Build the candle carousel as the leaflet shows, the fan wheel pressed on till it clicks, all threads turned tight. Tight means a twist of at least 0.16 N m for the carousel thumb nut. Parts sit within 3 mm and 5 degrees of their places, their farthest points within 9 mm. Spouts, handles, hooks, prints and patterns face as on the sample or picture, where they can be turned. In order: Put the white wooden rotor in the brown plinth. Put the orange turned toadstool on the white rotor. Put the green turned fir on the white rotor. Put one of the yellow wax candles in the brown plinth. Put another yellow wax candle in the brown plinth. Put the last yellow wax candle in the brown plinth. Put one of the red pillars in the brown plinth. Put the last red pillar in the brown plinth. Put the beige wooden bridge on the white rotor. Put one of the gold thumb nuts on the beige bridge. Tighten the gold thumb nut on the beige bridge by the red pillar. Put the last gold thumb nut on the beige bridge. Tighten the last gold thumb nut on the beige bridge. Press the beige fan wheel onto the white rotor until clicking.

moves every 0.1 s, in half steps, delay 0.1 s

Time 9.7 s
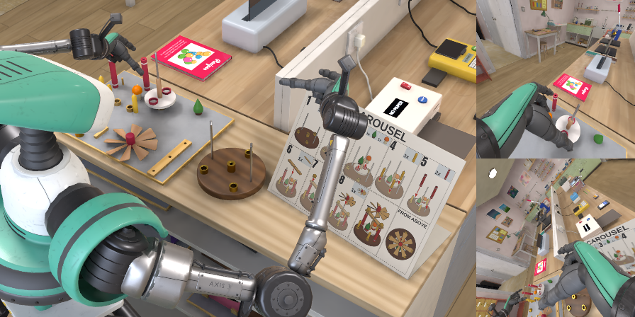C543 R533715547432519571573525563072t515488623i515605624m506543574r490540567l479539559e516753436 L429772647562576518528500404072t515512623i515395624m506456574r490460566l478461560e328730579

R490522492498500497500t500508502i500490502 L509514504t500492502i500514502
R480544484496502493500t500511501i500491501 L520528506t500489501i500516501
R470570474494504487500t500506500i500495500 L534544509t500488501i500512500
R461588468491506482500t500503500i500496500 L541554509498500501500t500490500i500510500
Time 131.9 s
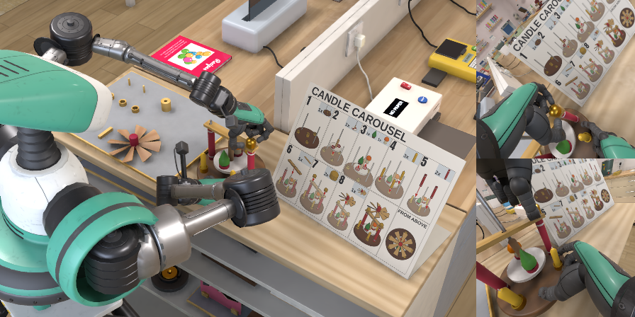C543 R490812566514565575598499482049t522503625i520591626m506544572r490540564l478539557e505738482 L506784572501600500418501443018t517476606i517430607m506456574r490460566l479461559e407721590

L501502502501386502500
L501500502501386502500
L500504500499386503500e587518439
L500504500499386503500
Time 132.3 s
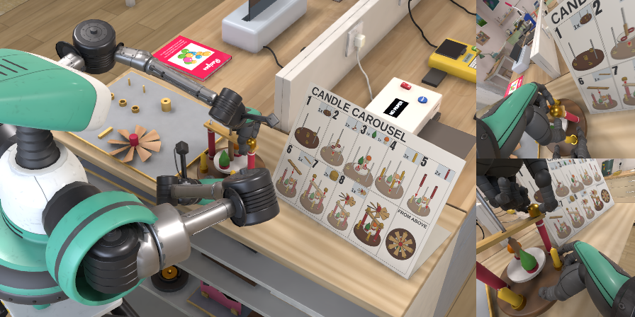C543 R491812566514565575598499482049t522503625i520591626m506544572r490540564l479539558e504738483 L505784572502600501472501404018t517476606i517430607m506456574r490460566l478461559e419720583

Rr500500501l500500501 L502502499499386503500
L501500497499388503500e571526422
L500502496498390501500
L501502497498420501500
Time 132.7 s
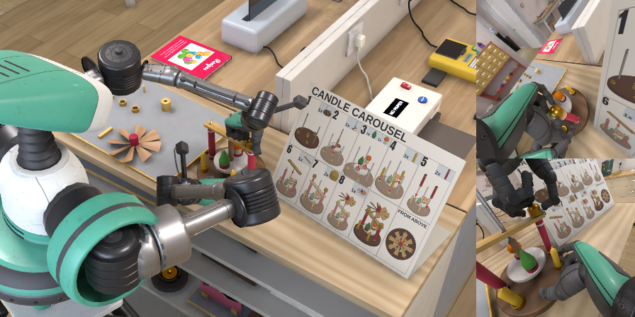C543 R491812566514565575598499482049t522503625i520591626m506544572r490540565l479539559e505738482 L505784571501600501547500412018t517476606i517430607m506456574r490460566l478461559e434725570

L502502499498460501500
hold
hold
hold
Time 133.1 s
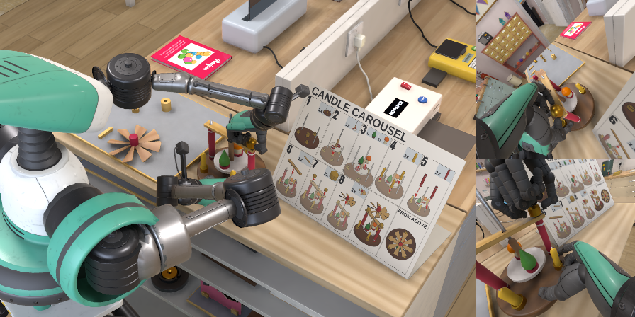C543 R491812566514565575598499482049t522503625i520592626m506544572r490540565l479539559e505738482 L505784571501600501570500428018t517476606i517430607m506456574r490460566l478461559e439728562

hold
hold
L504502502
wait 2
L503502505501504502500t500499500i500501500
L501502506501510502500t501493500i501506500
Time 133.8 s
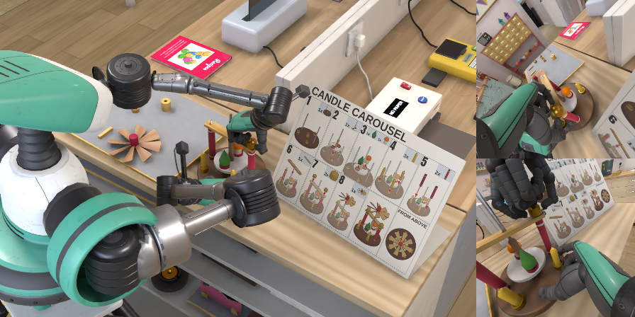C543 R491812566514565575598499482049t522504625i520592626m506544572r490540565l479539559e505738482 L505784571501600501569500427018t517476606i517430607m506456574r490460566l478461559e439728561

L503502505500520500500t501488500i501511501
L503502505500534500500t500498499i500502499r500500499
L501502506500562500500t500496498i500503498m500500497r500500497l501499498
L500504507500592500500t501493496i502506495
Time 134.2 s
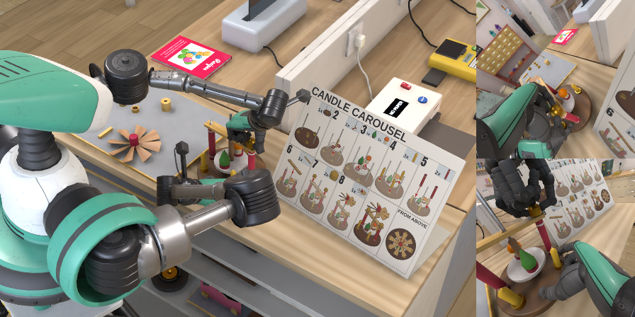C543 R491812566514565575598499482049t522503625i520592626m506544572r490540565l479539559e505738482 L506784571501600501549501413011t517472606i518435607m506456574r490460565l479461559e436727567

L500502507498610501500t501491496i501507496m500500497r500500497l501499497e430468577
L501500506498614501500t501489496i501509497m500500497r500500497
L503502505500614500500i501509497m500500497r500500497l500500498
L503502505500612500500m500500497r500500497l500500498e416486562
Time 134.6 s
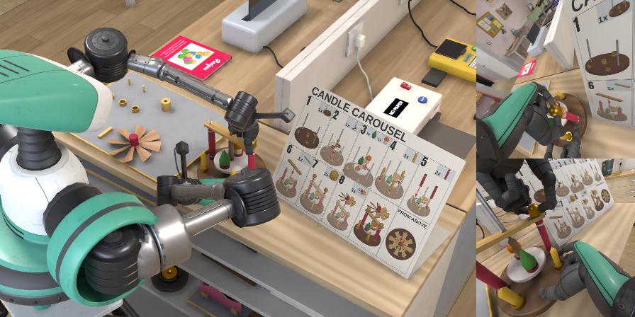C543 R491812566514565575598499482049t522504625i520592626m506544572r490540565l479539559e505738482 L506784572501600501474501403010t518471606i518436607m506456569r490460562l479460556e422722581

L503502505498614501500m500500497r500500497l500500498
L505502504498614501500t501489495i502510496m500500497l500499498e418498547
L505504504497612499500m500500497r500499497l500499498
L506504501499608498500e443506526
